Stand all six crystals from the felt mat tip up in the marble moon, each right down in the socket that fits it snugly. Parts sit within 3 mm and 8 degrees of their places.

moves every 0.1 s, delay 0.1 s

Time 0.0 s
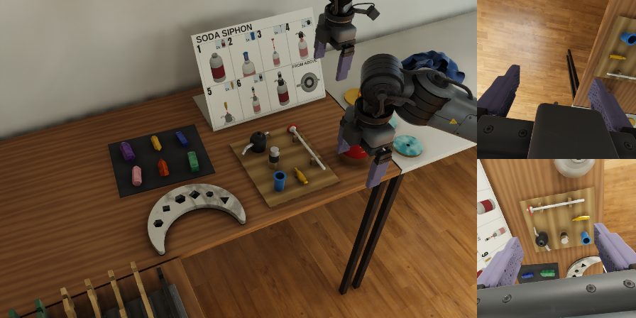C546 R555672493500600500542500409094e581579556 L557673407500600500459500591094e640639377

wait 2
Le496499494
Le493498490
Le492497490
Le492497491
Le491497492
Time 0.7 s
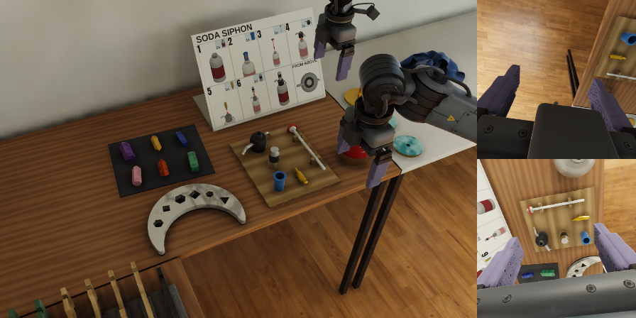C546 R555672493500600500542500409094e581579556 L557673407500600500458500591094e637638373

Le491497493
hold
hold
hold
B499498503
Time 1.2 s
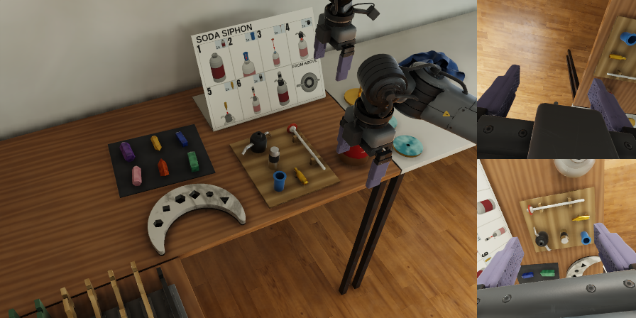C546 R555672493500600500542500409094e581579556 L557673407500600500459500591094e634637371

B497495509
B494489518
B492483528
B489478537
B487473545
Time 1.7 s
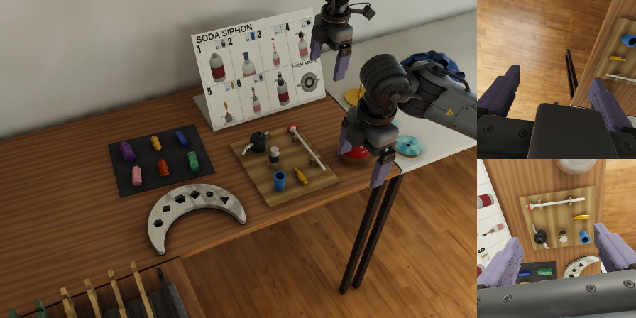C546 R551672493500600500548500412094e571579558 L559673407500600500452500588094e639637377

B485469553
B483465559
B481461565
B480458570
B480456574
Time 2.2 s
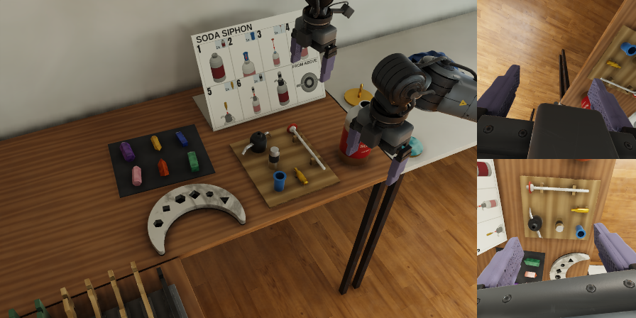C546 R539672490500600500566500425094e542579558 L566673408500600500434500575094e651637398

B479454577
B478452578
B478452579
B479453578
B479454577
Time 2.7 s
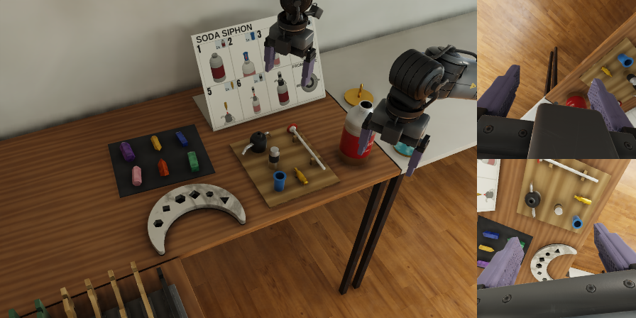C546 R526672483500600500584500446094e514579551 L573673412500600500416500554094e658637422

B480455574
B481458570
B481461565
B483464560
B485468553
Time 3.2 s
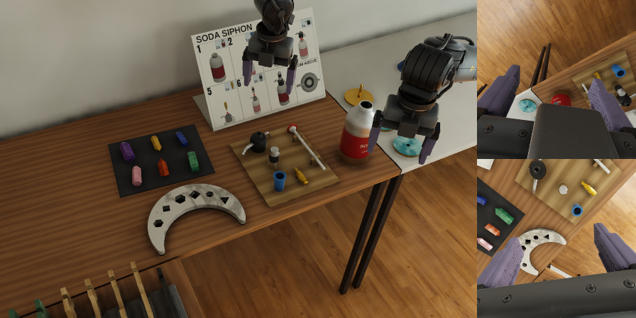C546 R514672472500600500596500471094e484579534 L580673417500600500404500529094e658637451

B487473545
B489478538
B491483529
B494488520
B496494511
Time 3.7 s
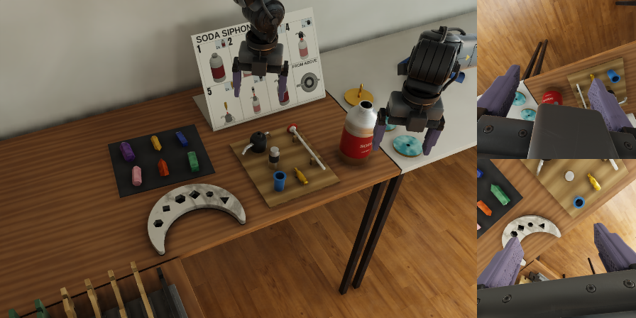C546 R509672464500600500599500488094e469579520 L583673421500600500401500513094e654637467

hold
hold
hold
hold
hold
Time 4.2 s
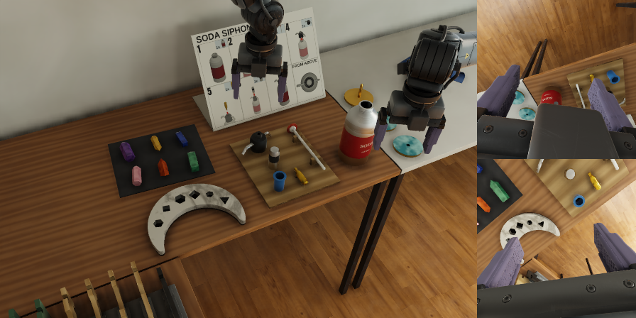C546 R508672463500600500599500490094e467579518 L583673422500600500401500511094e654637469

R493501505498497499491e493458492 L501499498
R491502507496493498500e490421475 L501498497
R490501507495491498476e498414460 L499498496499500501500
R484503512495491497500e507423462 L502498494
R473504521495491497500e511441477 L503497493499500500500
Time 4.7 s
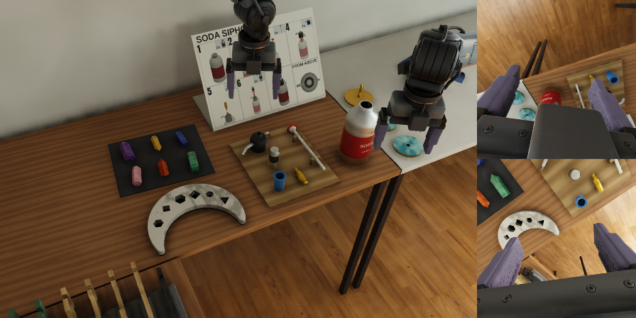C546 R504673467503600495600497500080e466546505 L584672420499600499401499511094e654637468

R464504526494491498482e510459492 L502496493498500500500
R460505529493491498500 L503495491498500501500
R459506531494491498483 L504495490498500501500
R459507531494491499500 L503494489498500501500
R459508531494492499492 L503494488498500501500
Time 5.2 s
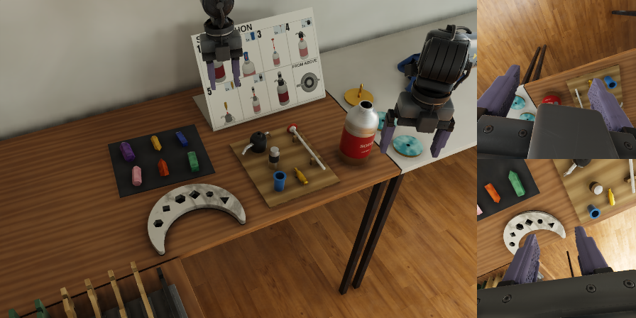C546 R484676482508599485598494518039e469533505 L585670415498600496401499511094e655637466

R460509532494492499500 L504494488498500501500
R460510532494492499500 L504494488497500500500
R461511531494491499500 L504494489497500500500
R463512529494491500500 L504494490498500501500
R467514525493491500500 L504495491498501501500
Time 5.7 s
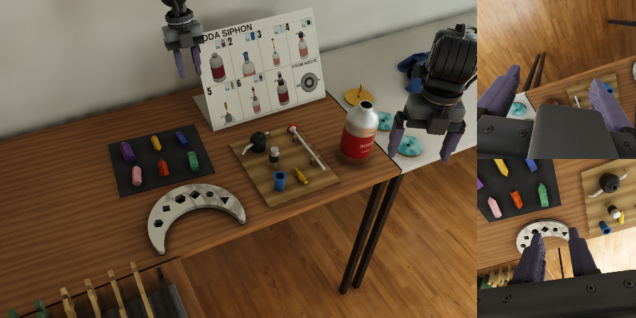C546 R463681498513596477594495533033e467539509 L587666409497600492401498511094e656636464

R474514520493491500500 L504496491
R484513513494492500500 L503496492499500500500
R492510506495493500500 L502497494
R497505502 L501499498499500500500
hold
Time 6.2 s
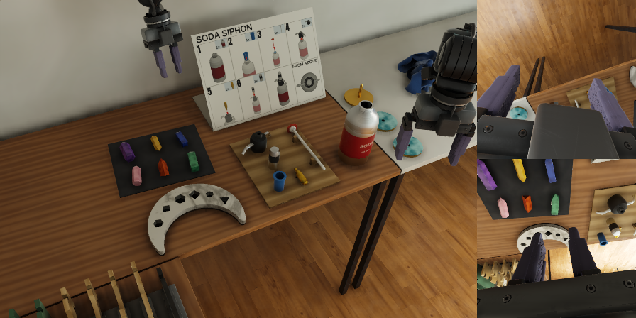C546 R451688507519593468587499549033e465553516 L589664405496599489401497511094e657635463

L500500500
hold
R500501500
R500505500e500505498 L500504500e500503500
R500510500e500511498 L500509500e500509500
R501515500e500515499 L500515500e500515500
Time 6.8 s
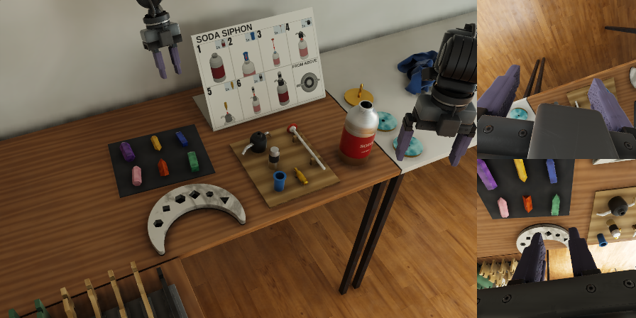C546 R451689507518593468587500549033e465554516 L589665405496599489401497512094e657636463

R500519500e500519500 L500519500e500519500
R500523500e500523502 L500524500e500521501
R500524500e500524502 L500525500e500521502
R500521500e500522501 L500521501e500520501
R500519500e500520500 L500519500e500520500
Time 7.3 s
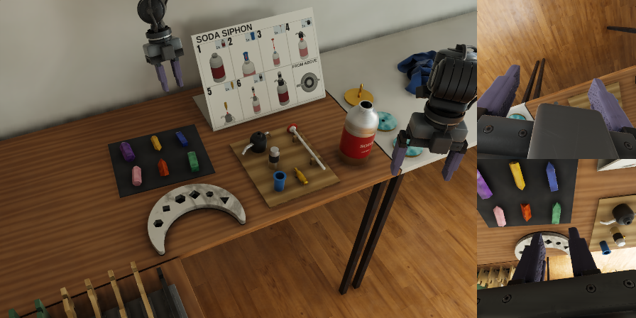C546 R451700507519593468587499549033e465565516 L589676405496599489401497512094e657646464

R500520500e500520500 L500520500e500520500
R500520500e500521500 L500520500e500520500
R500520500e500521500 L500520500e500520501
R499519500e500520500 L500519500e500520500
R500520500e500520500 L500520500e500520500
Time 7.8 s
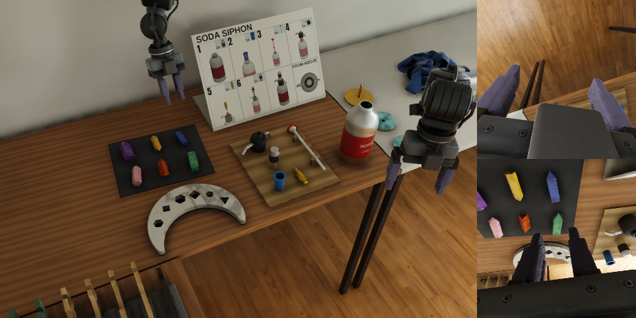C546 R451712507519593468587500549033e465576516 L589688405496599489401497512094e657658464

R500519500e500519499 L500519500e500520499
R500520500e500520500 L500520500e500520500
R500519500e500519500 L500519500e500520500
R500520500e500520500 L500520500e500520500
R500520500e500520500 L500520500e500520500
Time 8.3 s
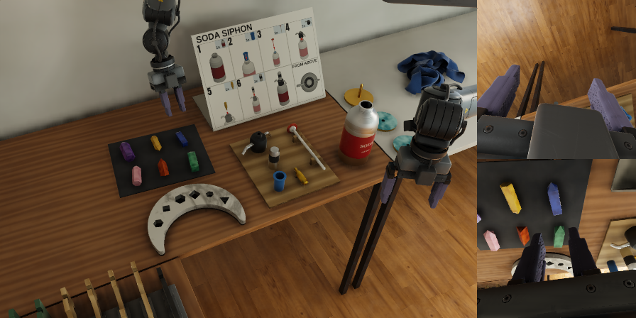C546 R451723507519593468587500549033e465587516 L589699405496599489401497512094e657669464

R500519500e500520500 L500519500e500520500
R500520500e500520500 L500520500e500520500
R500520500e500520500 L500520500e500520499
R500517500e500517499 L500517500e500520498
R500511500e500512497 L500511500e500517497
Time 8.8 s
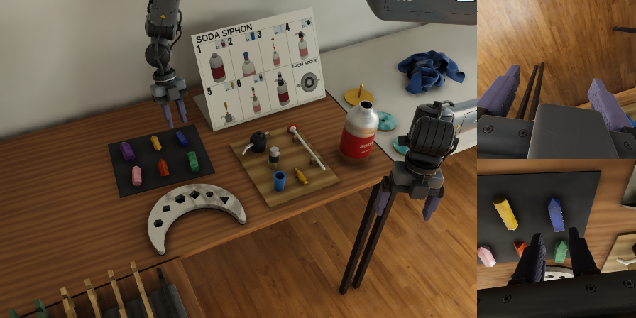C546 R451734507519593468587500549033e465599516 L589710405496599489401497512094e657680464

R500506499e500507498 L500506500e500509498
R500502499
hold
R500501501
hold
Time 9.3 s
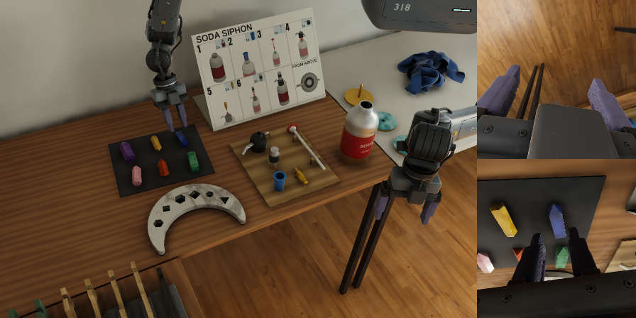C546 R451737507518593468587500549033e465602515 L589713405496599489401497512094e657685463

hold
R502510499499500500500
R504519499
R504521499
R501517499
R499512500
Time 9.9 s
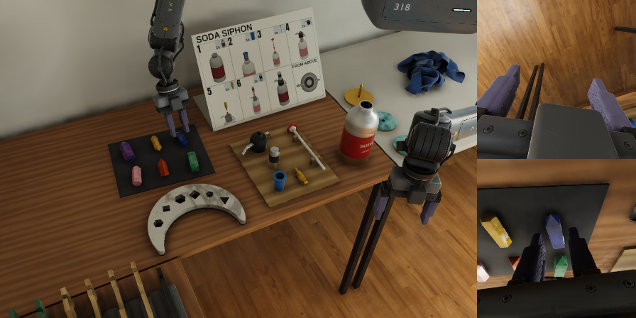C546 R452745507519592467587500549033e465609519 L589713405496599489401497512094e657685463

R500508500
R500504500
hold
R500500500
R500500500500500500475
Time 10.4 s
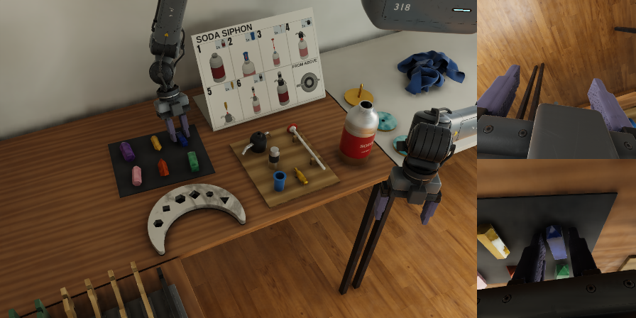C546 R452748507518592467587500549033e465611520 L589713405496599489401497512094e657685463

hold
hold
hold
hold
hold
hold
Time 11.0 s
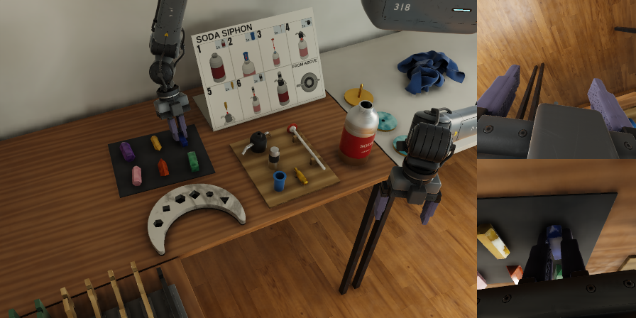C546 R452748507519592467587500549017e465611520 L589713405496599489401497512094e657685463

hold
R500495500
R500489500500499502500
R498485498499496508500
R497485494498492514500
R497484486498488520500
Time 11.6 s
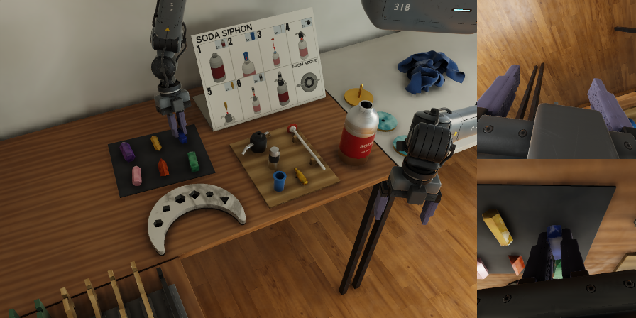C546 R452743506512593467585508553017e465607517 L589713405496599489401497512094e657685463

R497482478498487523500
R497482470499486524500
R497484464501486525500
R498486458503487525500
R498488454504488524500
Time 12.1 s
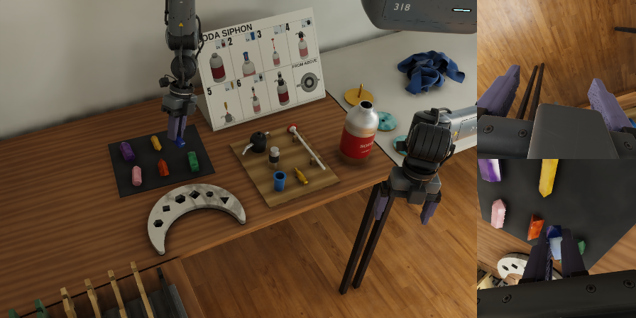C546 R450733488475590465553543573017e466594511 L589713405496599489401497512094e657685463

R498490452506488524500
R499491452507488523500
R499492452508489523500
R499493452509490523500
R499495453510491524500
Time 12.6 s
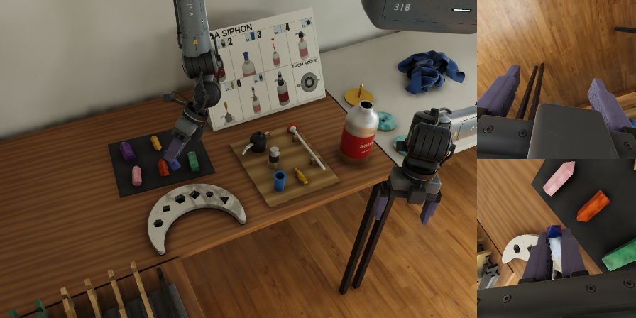C546 R449728461445577468513547587017e465603514 L589713405496599489401497512094e657685463

R498496455511491524500
R499498463512493521500 L500500500
R499500471511495519500
R499501477510495517500
R499502483510496515500
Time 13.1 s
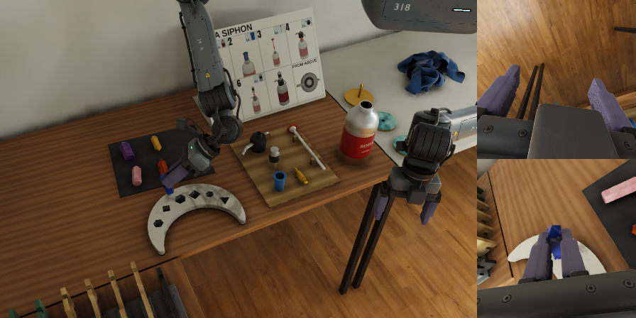C546 R449727443423558473488529595017e467629518 L589713405496599489401497512094e657685463

R499502487510497514500e508525477
R499502489510497513500e508521472
R499504493510497513500
R498504494510498513500
R498504496507499509500
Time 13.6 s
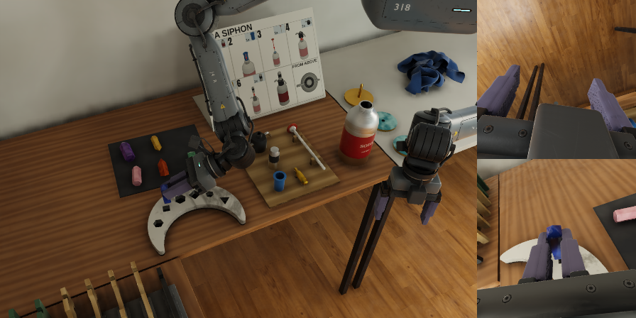C546 R449729437412542478478506597017e472642504 L589713405496599489401497512094e657685463

R499506499
R500505502
hold
hold
hold
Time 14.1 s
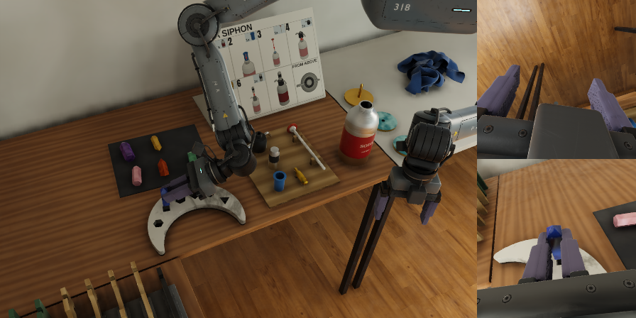C546 R448731436410538479478500597017e473644498 L589713405496599489401497512094e657685463

R499506500
R498512500500501501500
R499512500
R500508499
R500506500
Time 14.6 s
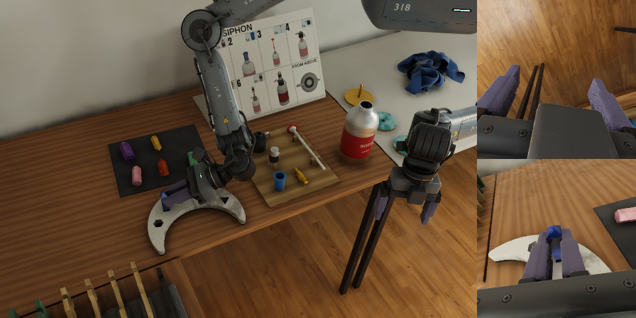C546 R448735436409537480479500598017e475647497 L589713405496599489401497512094e657685463

R500506501
R501507501500500499500
R502507501501500498500
R502505501
hold
